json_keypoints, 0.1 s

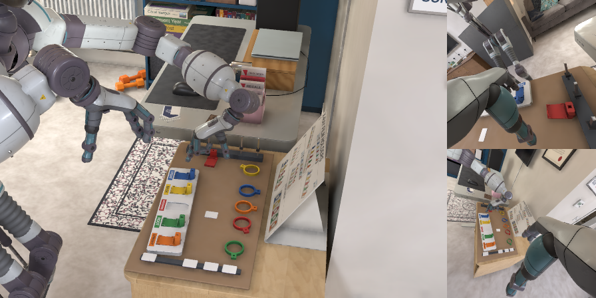R 477 -341 524, 0 0 -100, 72 70 0, 119, tips 21 -14 152, 30 130 154, 6 130 155. L 647 271 88, -1 -2 -100, 97 24 -2, 81, tips 21 11 152, 21 -125 154, 9 -54 93. Camera 739 -1412 1230, -2 84 -55, 100 4 3
{"right": {"points": [476.7, -341.5, 643.9, 426.8, -389.9, 523.8, 526.3, -292.8, 524.0], "thumb": [21.3, -13.6, 151.9], "index": [29.9, 129.6, 153.6], "middle": [5.8, 130.3, 154.5]}, "left": {"points": [648.1, 273.2, 207.9, 695.9, 282.8, 87.1, 597.8, 259.0, 88.7], "thumb": [21.4, 11.5, 152.3], "index": [21.3, -125.5, 154.1], "middle": [8.9, -54.5, 92.7]}}

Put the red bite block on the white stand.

{"right": {"points": [476.8, -341.5, 643.7, 426.9, -389.8, 523.7, 526.3, -292.7, 523.7], "thumb": [21.2, -13.5, 151.9], "index": [30.0, 129.5, 153.6], "middle": [5.7, 130.2, 154.5]}, "left": {"points": [655.2, 317.1, 205.9, 704.3, 321.0, 85.4, 603.5, 313.7, 86.4], "thumb": [21.4, 11.4, 152.3], "index": [21.2, -127.6, 153.7], "middle": [8.9, -54.5, 92.8]}}
